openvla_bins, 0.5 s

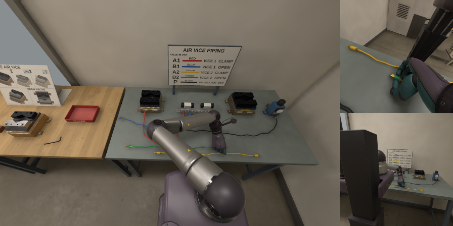R 340 223 858, 39 55 74, -5 81 -58, 7, tips 18 31 106, 18 62 108, 7 44 74, -10 40 66, -21 39 59. Base. Head 2 54. Camera 822, 0 -59 -81

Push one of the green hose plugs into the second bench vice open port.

128 128 128 128 128 128 0 128 131 126 129 123 126 128 128 127 128 128 128 128 128 128 128 128 128 128 128
